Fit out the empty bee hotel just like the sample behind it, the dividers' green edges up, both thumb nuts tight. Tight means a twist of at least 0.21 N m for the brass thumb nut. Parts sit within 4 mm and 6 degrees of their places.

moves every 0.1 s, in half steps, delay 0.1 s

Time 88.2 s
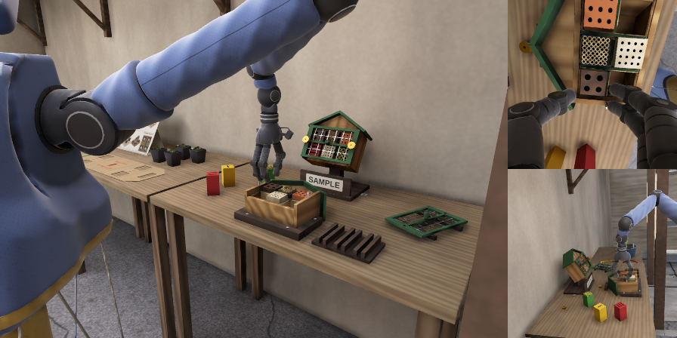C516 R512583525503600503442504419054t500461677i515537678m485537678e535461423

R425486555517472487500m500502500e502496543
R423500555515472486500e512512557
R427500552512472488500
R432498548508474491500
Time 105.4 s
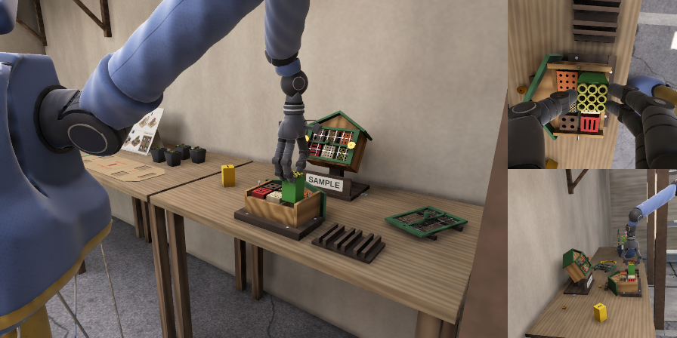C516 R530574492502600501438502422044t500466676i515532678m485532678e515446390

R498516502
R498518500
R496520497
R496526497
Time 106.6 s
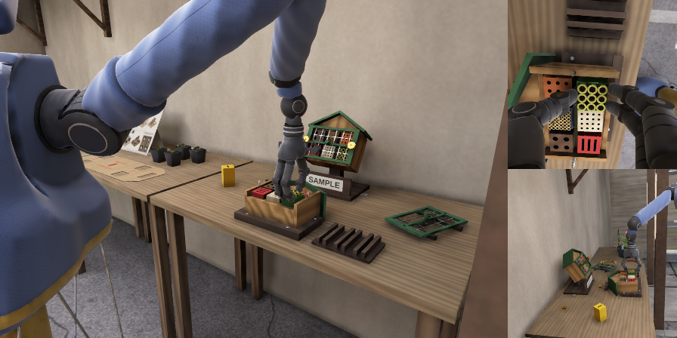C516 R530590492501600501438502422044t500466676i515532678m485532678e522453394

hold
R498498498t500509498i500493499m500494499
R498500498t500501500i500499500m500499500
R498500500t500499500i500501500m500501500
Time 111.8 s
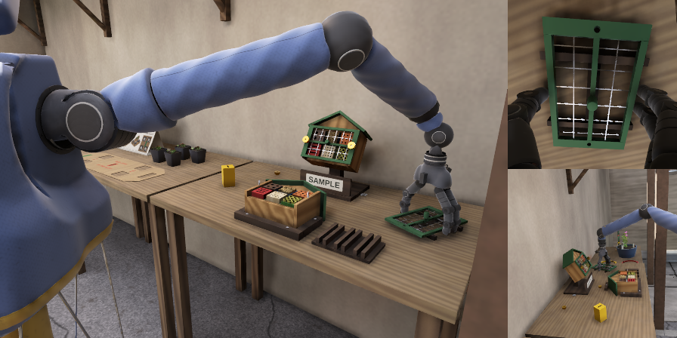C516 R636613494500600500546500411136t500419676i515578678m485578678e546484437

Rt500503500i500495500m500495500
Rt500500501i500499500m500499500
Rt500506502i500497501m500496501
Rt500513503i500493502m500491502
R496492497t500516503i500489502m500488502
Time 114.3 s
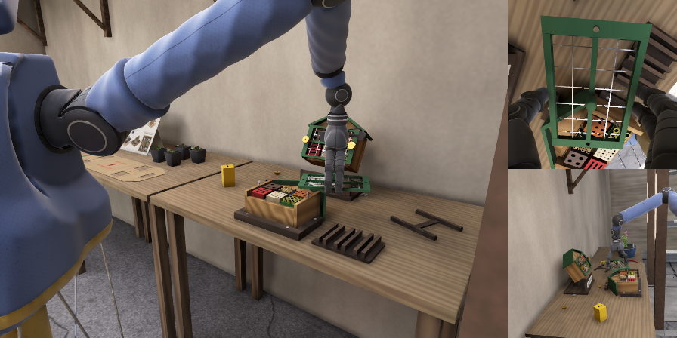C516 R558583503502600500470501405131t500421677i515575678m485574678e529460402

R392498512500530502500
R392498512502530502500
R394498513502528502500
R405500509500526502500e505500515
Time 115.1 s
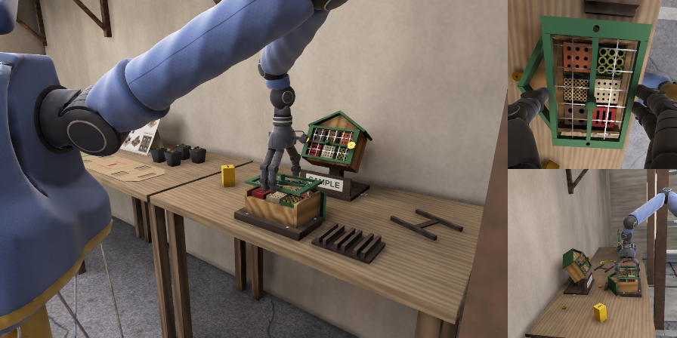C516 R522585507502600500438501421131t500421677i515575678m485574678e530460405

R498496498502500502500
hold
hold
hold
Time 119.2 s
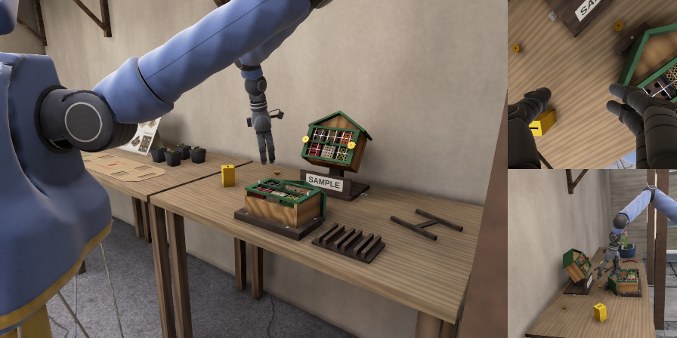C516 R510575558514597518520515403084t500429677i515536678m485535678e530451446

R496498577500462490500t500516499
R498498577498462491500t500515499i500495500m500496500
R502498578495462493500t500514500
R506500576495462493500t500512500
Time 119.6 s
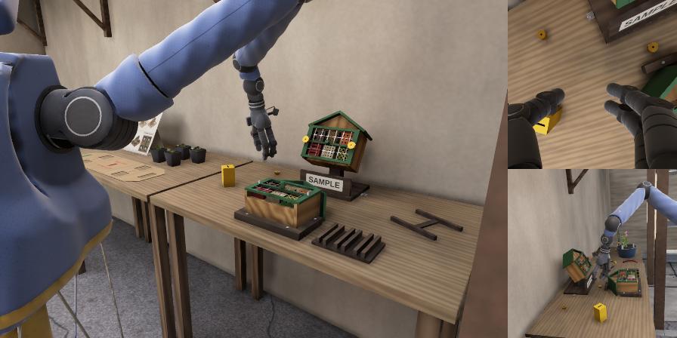C516 R510576573515597519544511411061t500447676i515531678m485531678e526447459

R510500577493462495500t500512500
R512500576493464497500t500512500
R517500574492464499500t500512500
R519500575490464500500t500502500i500497500m500497500
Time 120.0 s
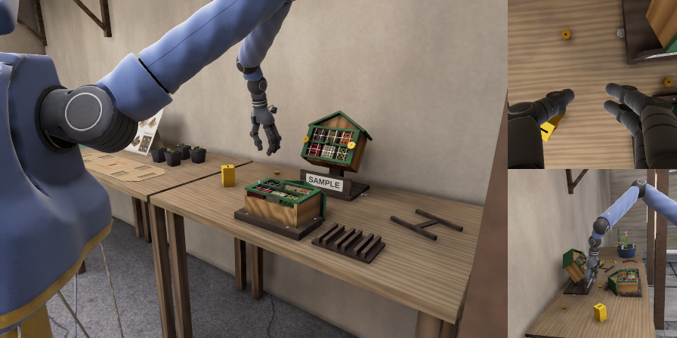C516 R512577590513598517567504426046t500462677i515530678m485530678e519443477

R521500575490462500500t500506499i500493499m500493499e485526579
R523502575490462500500t500501500i500499500m500500501e494540576
R527504574489464502500t500507499i500498499m500498499e496546579
R525502574489464502500t500502500i500504500m500503500e485542583
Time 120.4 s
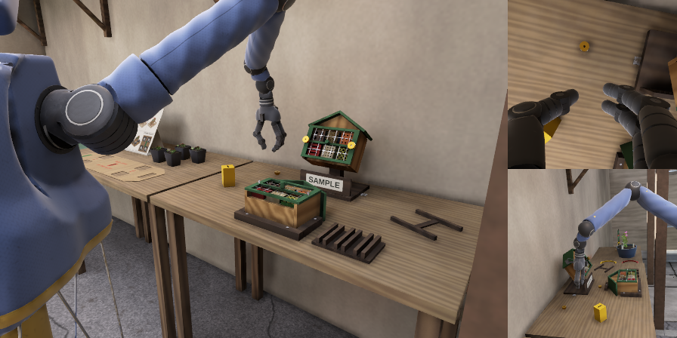C516 R518578607508599511585499448037t500467676i515526678m485527678e514446493

R523502573489464504500e480546586
R521504573489464504500i500503501m500503501e471544590
R521518571491466504500
R519536563493468503500
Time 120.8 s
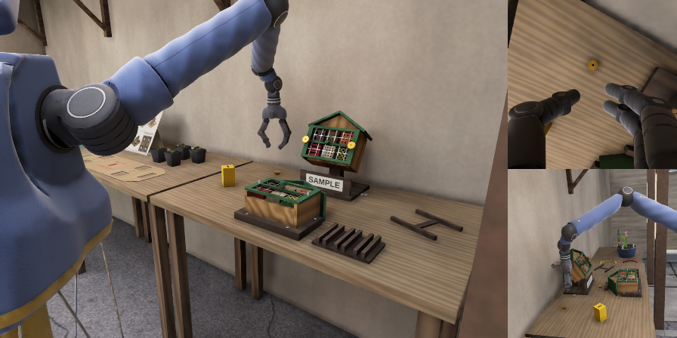C516 R524581625502600502597499476038t500469676i515529678m485529678e507456517

R514554543496476501500
R510564524498486502500
R504570509
R500572500e514556521
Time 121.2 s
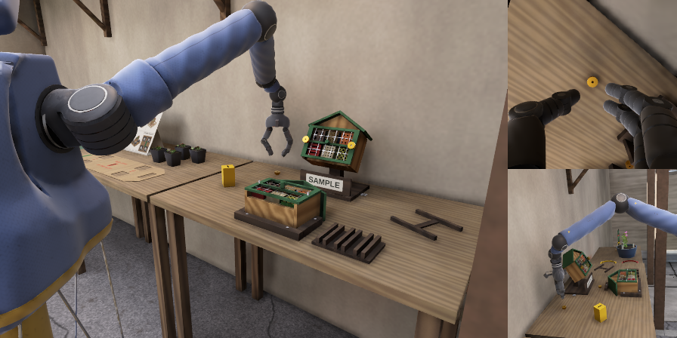C516 R526593632500600499599500488038t500469676i515530678m485530678e502462527

R498562498e517552515
R498548498
R496526499
hold
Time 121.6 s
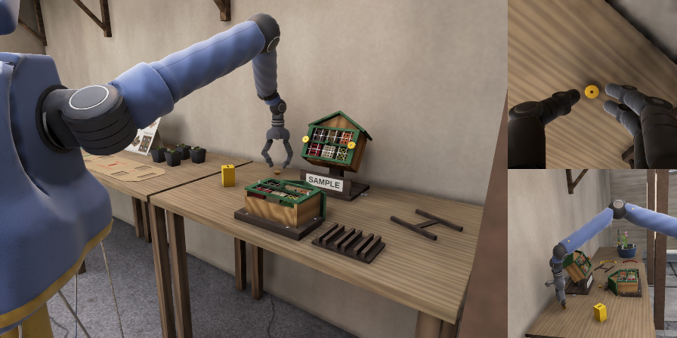C516 R526606632500600499599500488038t500469676i515530678m485530678e504471530

hold
hold
hold
hold
R499512494
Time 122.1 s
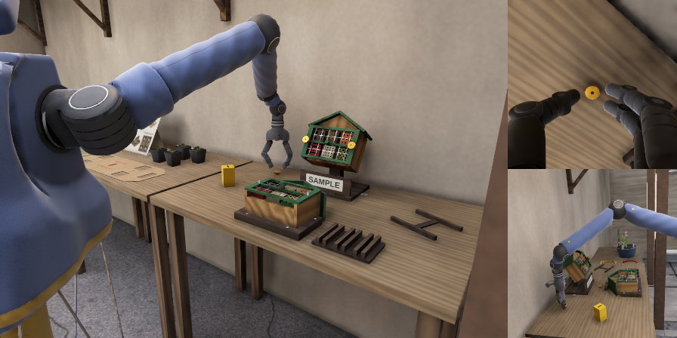C516 R526606632500600500599500488038t500469676i515530678m485530678e505471530

R498526489
R498530489
R499524496t500503501i500496500m500495500
R498514498t500504501i500495500
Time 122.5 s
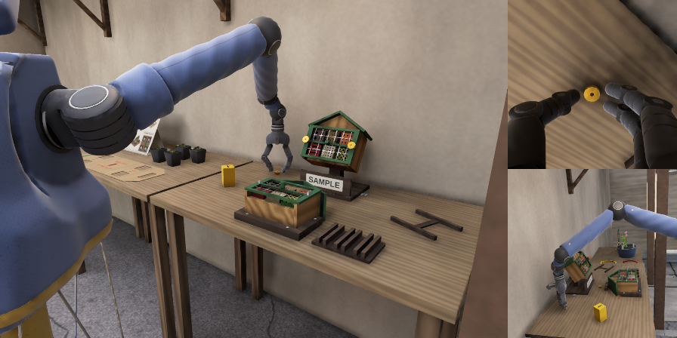C516 R526612631500600500599500488038t500469676i515529678m485529678e506474531

R496506497t500504500i500495500m500494500
Rt500506500i500495500m500494500
R498498498i500495500m500495500
Rt500505500i500495500m500494500
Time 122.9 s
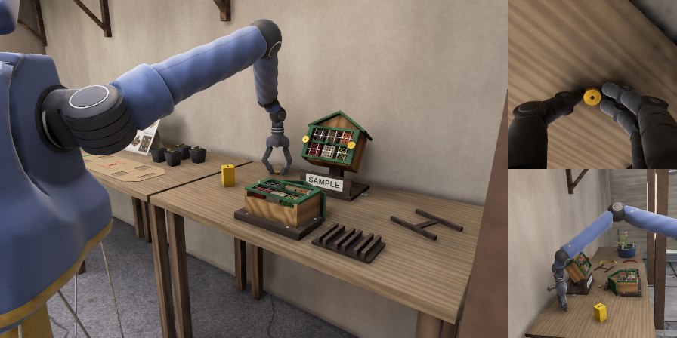C516 R526614631500600500599500488026t500475677i515523678m485522678e506475531

Rt500506500i500495500m500494500
Rt500506500i500495500m500494500
Rt500501500i500499500m500498500
Rt500506497i500496498m500495498
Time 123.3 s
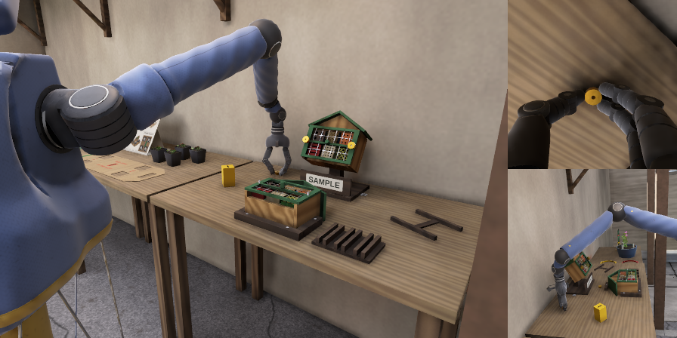C516 R526614631500600500599500488019t500477678i515519679m485518679e506475531

Rt500511495i500492497m500491496
R498494498t500515494i500490496m500489495
R498470498
R496440497i500490496e495482493
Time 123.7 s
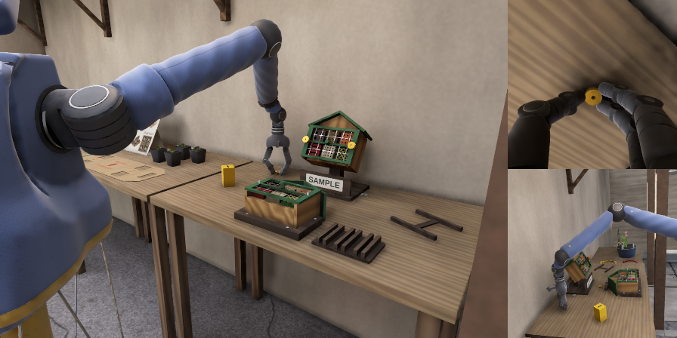C516 R526613631500600500599500488017t500478676i515518678m485517678e506474531

R494412497e494470487
R496402491500498500500
R494404477500496500500
R490412457500496500500
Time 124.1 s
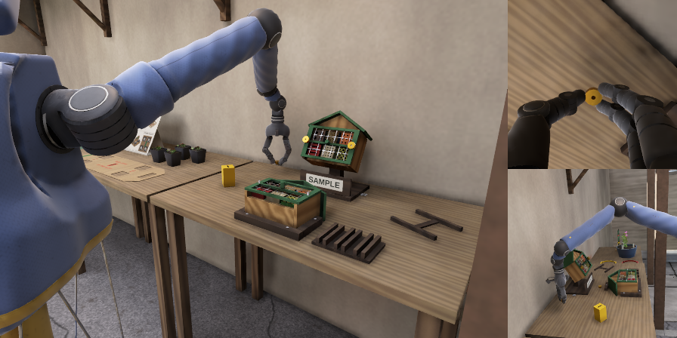C516 R526598630500600500599500488017t500478676i515518678m485517678e505466526

R486428432500494500500
R482444413498492500500e526458427
R480458401498490500500e533468421
R478466398498490500500e534472417
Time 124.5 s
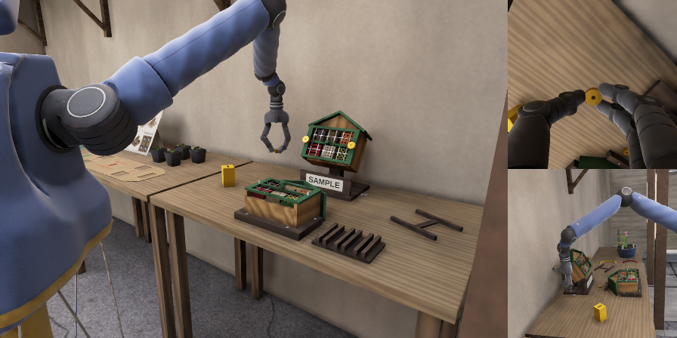C516 R523583617500600501600500493017t500478676i515518678m485517678e509453511

R476470398498490502500e532476416
R476472398498490502500e530480416
R477474394498490500500e530486414
R477476394498490500500
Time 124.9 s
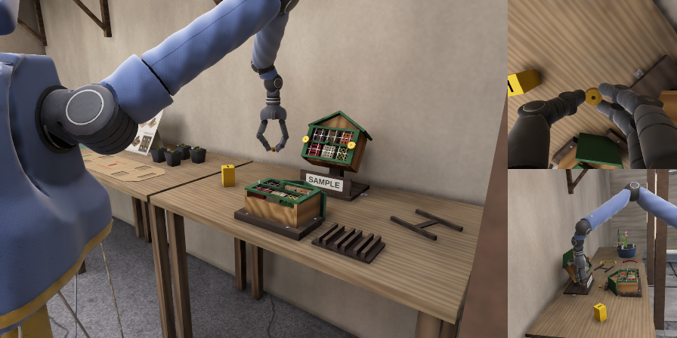C516 R519577595500600502600500501017t500478676i515518678m485517678e516447490

R477478394498490502500
R477482394498490502500
R475486392498488500500
R477488394498488500500e525510411
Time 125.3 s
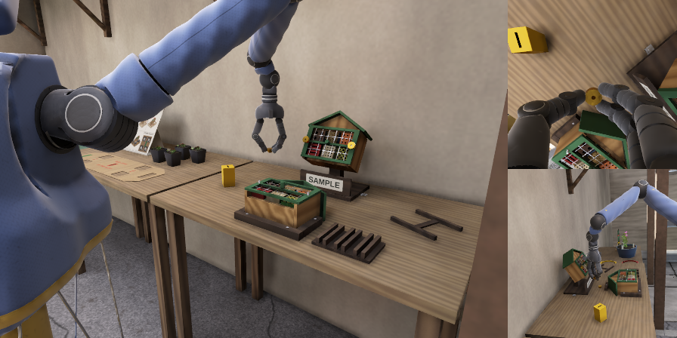C516 R514573573500600502600500509017t500478676i515518678m485517678e523445468

R477490396498490500500e524518413
R479494396496490499500
R478496398496490501500e505500418
R476496398498490502500e474462422
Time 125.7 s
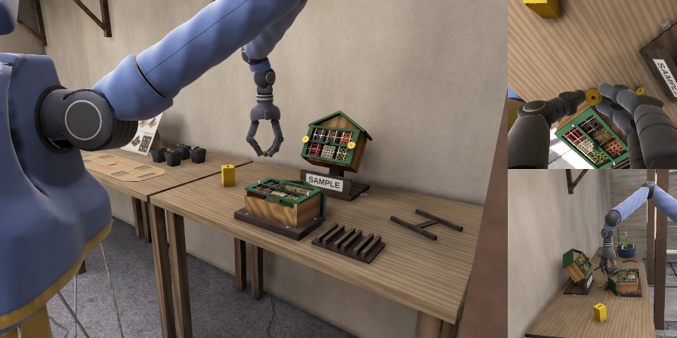C516 R510571550501600502599499517017t500478676i515518678m485517678e527447447

R477496396498490500500e455440423
R476496398498490500500e466464418
R482504421
R491514451498496502500
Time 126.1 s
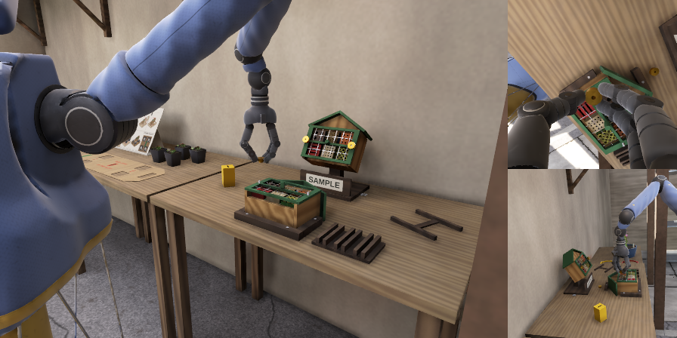C516 R505571529501600502597499524017t500478676i515518678m485517678e521438428

R497514481
hold
hold
R496494497
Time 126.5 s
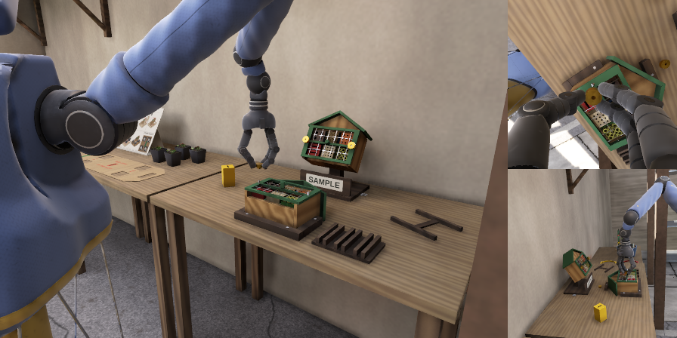C516 R504574522500600501597500526017t500478676i515518678m485517678e521440424

hold
hold
R498514500
R496532499
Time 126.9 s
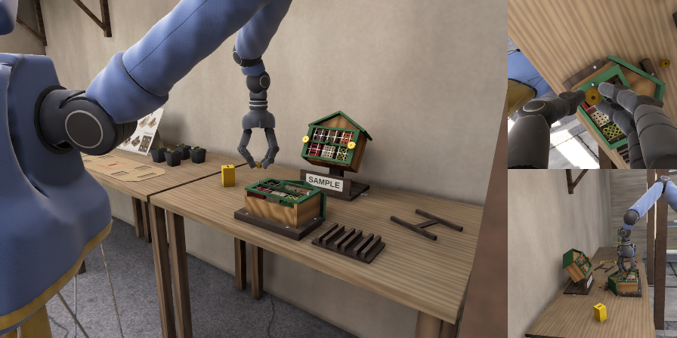C516 R504574522500600501597500526017t500478676i515518678m485517678e521440424

R496540497
R498538498
R498528498
R498518500
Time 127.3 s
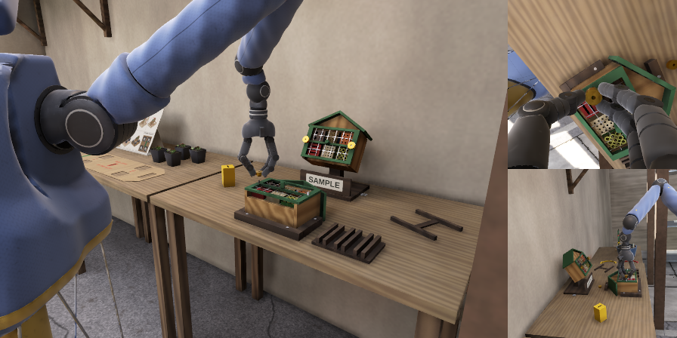C516 R504582522500600500597500526017t500478676i515518678m485517678e525444427

R496512499
R496512497
hold
hold
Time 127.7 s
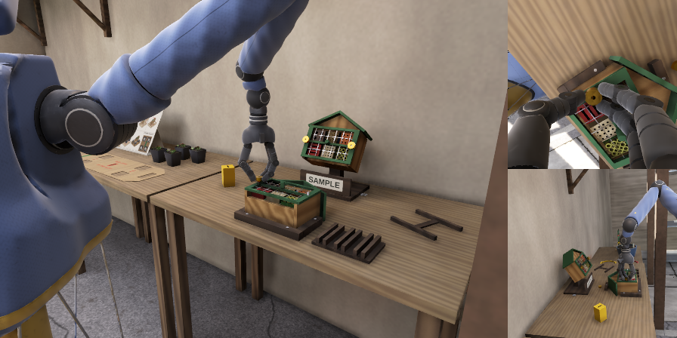C516 R504586522500600500597500526017t500478676i515518678m485517678e527446429

hold
R498498500500514500500t500515494i500489496m500490496
R498498500500534500500m500489496
R498498498502562500500t500516494
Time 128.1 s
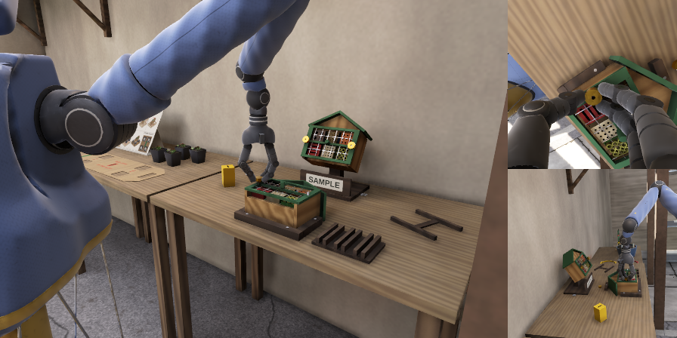C516 R504586522500600501597500522016t500478676i515518677m485517678e527447429

R498498498502584498500e509514496
R498498498500594500500
R498498500500596500500
R498498498500598500500
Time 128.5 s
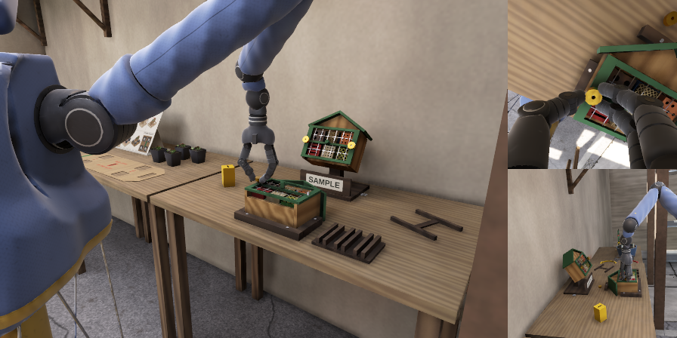C516 R504586522500600501594500467016t500479676i515518677m485516677e528449428

R498498498500596500500
R498498498500598500500e509514496
R499498496500596500500
R499498496500596500500
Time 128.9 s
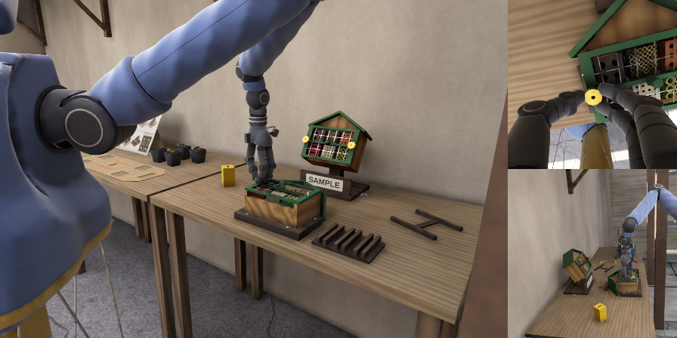C516 R504586523500600501548501412016t500478676i515518677m485516677e530452427

R499498496500596500500
R499498496500596500500
R499498496500596500500e509514498
R497498495500596500500
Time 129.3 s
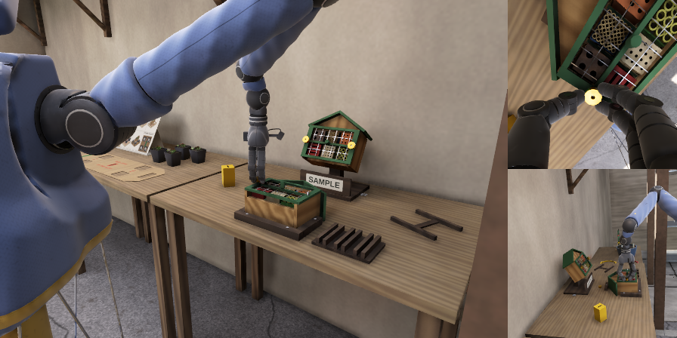C516 R504586523500600501478501402015t500478676i515517677m485515677e532455426

R497498495500598500500
R497498495500598500500
R497498495500596502500
R497498495500596502500e507514497
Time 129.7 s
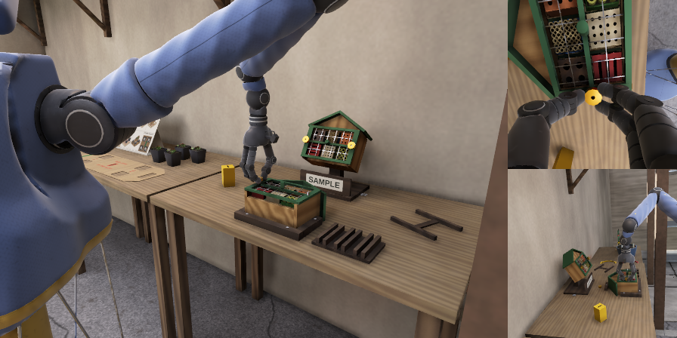C516 R504586523501600501419501442015t500478676i515517677m485515677e533458426

R497498495500598500500
R494498497500596500500
R494498497500596500500
R494498497500596502500
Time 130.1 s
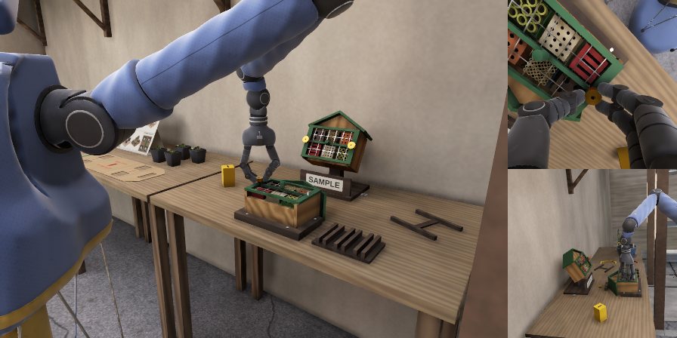C516 R504586523501600501402500519015t500478676i515517677m485515677e535461425

R494498497500596502500
R494498497500596500500e507514497
R494498499500596500500
R494498499500598502500
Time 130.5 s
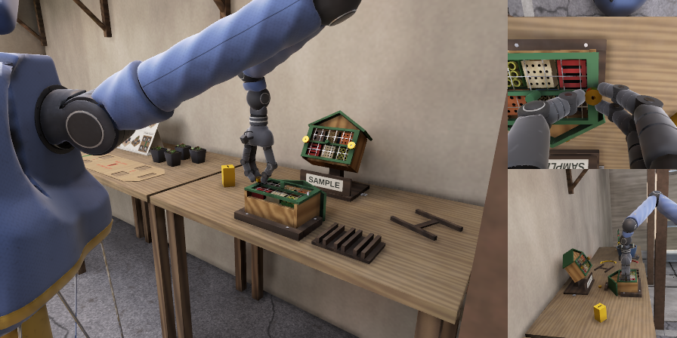C516 R504586522501600501432500574015t500478676i515517677m485516677e536463425

R494498499502596502500
R494498499502596500500e507514497
R496496501500596500500
R496496501500596500500
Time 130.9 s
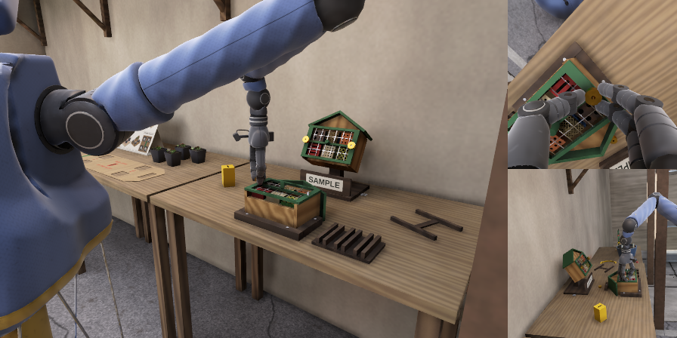C516 R504586522501600501498499600015t500478676i515517677m485516677e537466424

R496498501502590500500t500512496i500493498m500494498e503512494
R496498499502568500500t500503499i500498500m500498500e490484498
R498496500500544500500t500499500i500501500m500501500e483464503
R498496502500524500500t500498500i500502500m500502500
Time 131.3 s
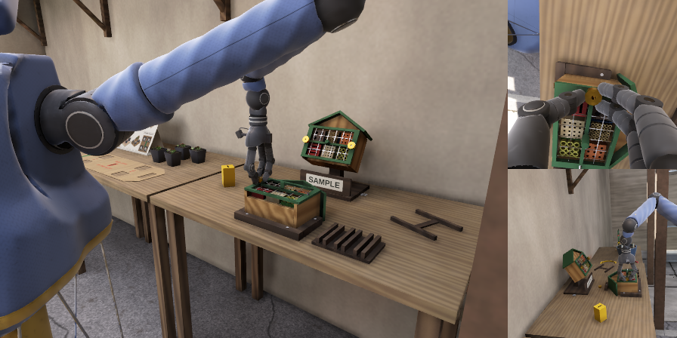C516 R504586522501600501558499581016t500478676i515518678m485516678e537465424

R498498502502506500500t500497500i500503500m500503500
R498496500502476500500t500496500i500505500m500505500e497496493
R498496498500446500500t500494500i500507500m500510500
R496496497500422500500i500506500m500508500
